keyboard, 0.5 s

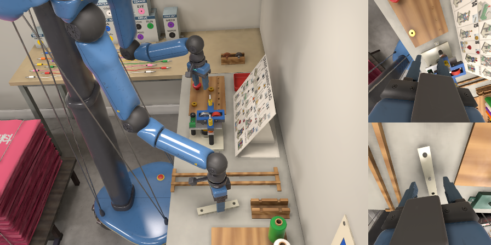R 25 1117 716, 0 100 0, 19 0 -98, 68. L -11 960 1239, 6 100 8, 78 0 -63, 43. Base. Camera 1175, -6 69 72, 100 9 0

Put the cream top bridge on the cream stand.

L> a33 f83 w66 k4 q35 j1
